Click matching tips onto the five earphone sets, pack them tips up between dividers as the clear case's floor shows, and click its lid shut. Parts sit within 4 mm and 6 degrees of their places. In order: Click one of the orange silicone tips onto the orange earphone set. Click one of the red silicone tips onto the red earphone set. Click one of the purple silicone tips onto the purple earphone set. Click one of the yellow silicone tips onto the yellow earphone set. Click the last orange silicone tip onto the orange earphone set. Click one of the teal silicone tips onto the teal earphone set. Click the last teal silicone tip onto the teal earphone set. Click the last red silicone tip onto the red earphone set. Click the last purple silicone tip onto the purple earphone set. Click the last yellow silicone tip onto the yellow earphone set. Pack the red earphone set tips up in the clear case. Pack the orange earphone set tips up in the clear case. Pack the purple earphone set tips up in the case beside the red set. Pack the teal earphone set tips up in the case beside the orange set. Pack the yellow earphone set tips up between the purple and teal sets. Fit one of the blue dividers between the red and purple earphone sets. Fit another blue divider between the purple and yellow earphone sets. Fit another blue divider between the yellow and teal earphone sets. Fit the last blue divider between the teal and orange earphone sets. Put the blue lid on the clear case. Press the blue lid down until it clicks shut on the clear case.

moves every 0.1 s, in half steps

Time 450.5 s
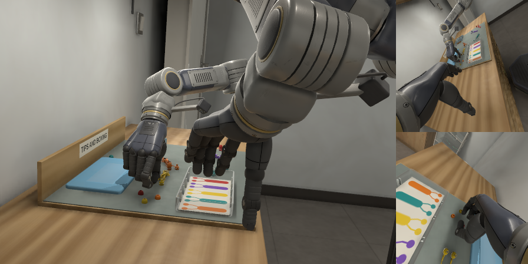C512 R481572434500600496484496401008t518531606i518563608m507544574r490540566l479539559e530516525 L515544363494598519529520407096t515512623i521394624m504394625r487393622l472396602e516469394

R488520454498482502500
R492512473498490502500
R497506488500496502500
hold
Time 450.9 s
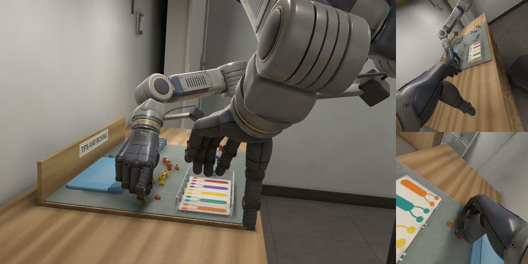C512 R479575428500600496491496400008t518531606i518563608m507544574r490540566l479539559e529518515 L515544363494598519529520407096t515512623i521394624m504394625r487393622l472396602e516469394

hold
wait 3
R501498504
hold
hold
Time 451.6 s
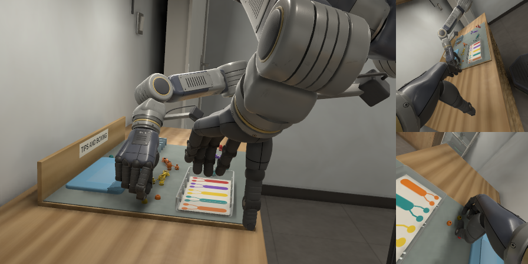C512 R479575428500600496491496400008t518531606i518563608m507544574r490540566l479539559e529518515 L515544363494598519529520407096t515512623i521394624m504394625r487393622l472396602e516469394

hold
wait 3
R505502497
R507506494498502500500
R507508494
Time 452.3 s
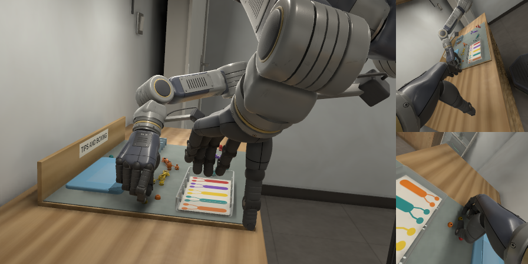C512 R479576427500600495490495401008t518531606i518563608m507544574r490540566l479539559e529518515 L515544363494598519529520407096t515512623i521394624m504394625r487393622l472396602e516469394

R504508499
R502506502
hold
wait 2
R502500502t500504501i500495500
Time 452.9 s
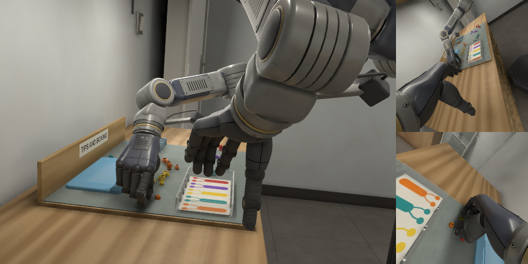C512 R479577427500600495490495401008t518531606i518563608m507544574r490540566l479539559e529519514 L515544363494598519529520407096t515512623i521394624m504394625r487393622l472396602e516469394

R502502502
R502502502i500495500
Rt500502500i501495500
Rt500502500i501495500
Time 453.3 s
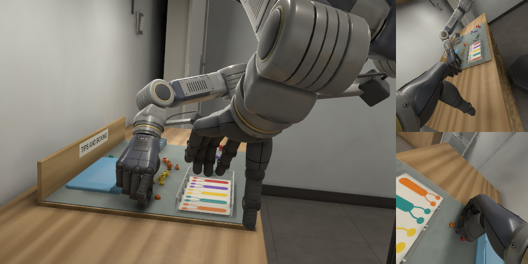C512 R479578427500600495490495401001t518535607i518558608m507544574r490540566l479539559e529519514 L515544363494598519529520407096t515512623i521394624m504394625r487393622l472396602e516469394

Rt500499499i500499499
Ri500499498m500500499r500500499l500501499
Rm500500498r500501498l500501498
Rt500501499i500497499m500500497
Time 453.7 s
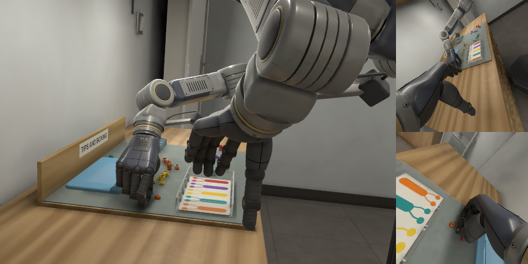C512 R479578427500600495490495401001t518534606i519556607m507544573r490540565l478539558e529519514 L515544363494598519529520407096t515512623i521394624m504394625r487393622l472396602e516469394

Rr500501498
Rr500500498l501500499
Rm500500499
hold
hold
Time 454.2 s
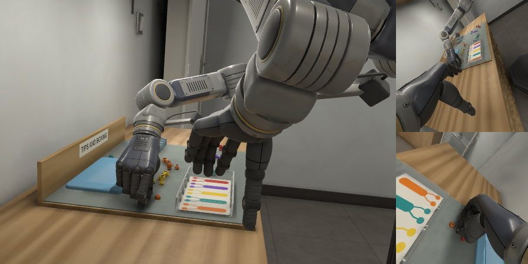C512 R479578427500600495490495401001t518534606i519556608m507544571r490541563l479540557e529519514 L515544363494598519529520407096t515512623i521394624m504394625r487393622l472396602e516469394

R502490502
R502484502
R502482502
R502486502
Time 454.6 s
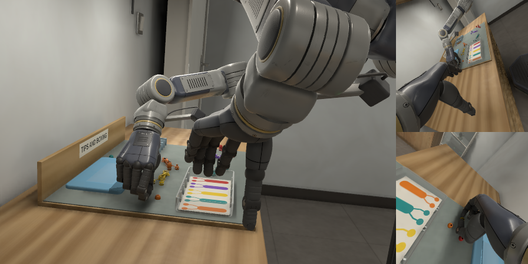C512 R479575427500600495490495401001t518534606i519556608m507544571r490541563l479540557e529518515 L515544363494598519529520407096t515512623i521394624m504394625r487393622l472396602e516469394

R500490502
hold
R502498502
hold
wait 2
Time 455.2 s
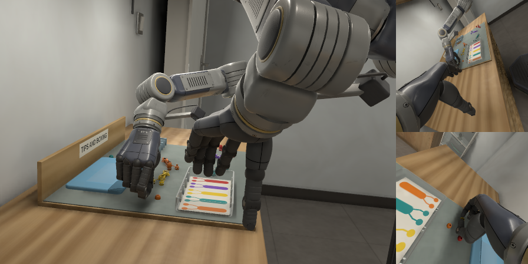C512 R479574427500600495490495401001t518534606i519556608m507544571r490541563l479540557e529518515 L515544363494598519529520407096t515512623i521394624m504394625r487393622l472396602e516469394

R502486520500498500500
R504474544502494500500
R502470573502488500500e505486548
R503476594500482500500e511490557
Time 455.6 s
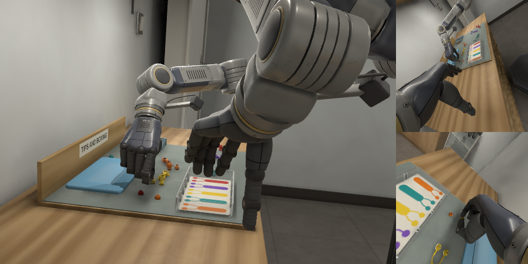C512 R479570439500600496497496400001t518534606i519556608m507544571r490541563l479540557e529516522 L515544363494598519529520407096t515512623i521394624m504394625r487393622l472396602e516469394

R505490595500482500500e516500552
R506502581502486500500e515506538
R504508554502492500500e509506523
R503508532500494500500
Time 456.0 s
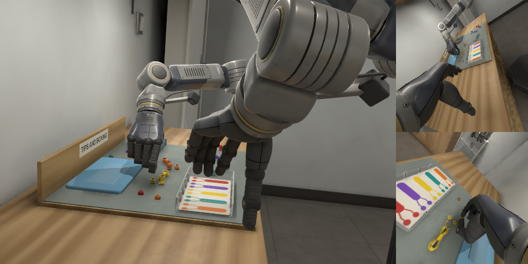C512 R480570454500600497506497400001t518534606i519556608m507544571r490541563l479540557e533517532 L515544363494598519529520407096t515512623i521394624m504394625r487393622l472396602e516469394

R503506514
R501502506
hold
hold
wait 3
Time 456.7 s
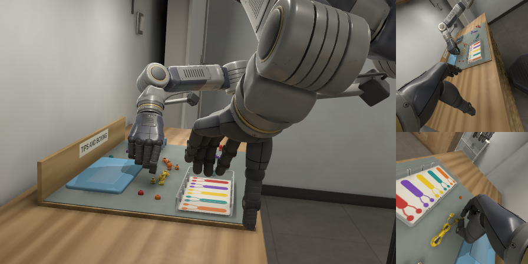C512 R480571455500600497507497400001t518534606i519556608m507544571r490541563l479540557e533517532 L515544363494598519529520407096t515512623i521394624m504394625r487393622l472396602e516469394

R505500503
R509504502
R511508504
R509508504
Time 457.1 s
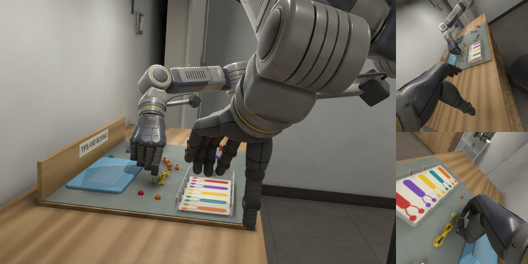C512 R481572456500600497507497400001t518534606i519556608m507544571r490541563l479540557e534518533 L515544363494598519529520407096t515512623i521394624m504394625r487393622l472396602e516469394

R504506501
R502504498
R502504498
R500504498
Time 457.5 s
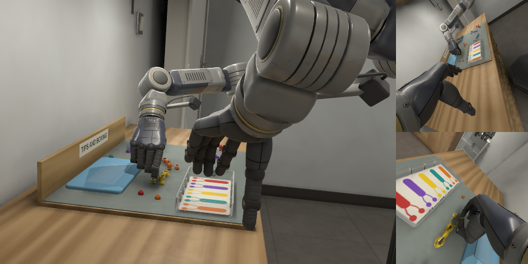C512 R481573455500600497507497400001t518534606i519556608m507544571r490541563l479540557e534519533 L515544363494598519529520407096t515512623i521394624m504394625r487393622l472396602e516469394

hold
R502502500
hold
R502502502
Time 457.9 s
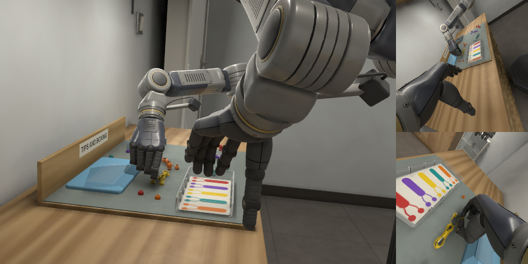C512 R481574455500600497507497400001t518534606i519556608m507544571r490541563l479540557e534519532 L515544363494598519529520407096t515512623i521394624m504394625r487393622l472396602e516469394

hold
hold
hold
Rt500501500i500499499
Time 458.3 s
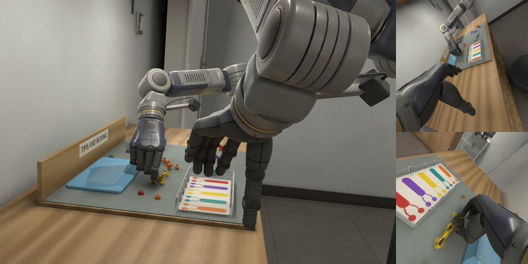C512 R481574455500600497507497400001t518534606i519556608m507544571r490541563l479540557e534519532 L515544363494598519529520407096t515512623i521394624m504394625r487393622l472396602e516469394

Rt500501500i500499500
Rt500498500i500501500
Rt500496501i500503500
Rt500495501i499505500
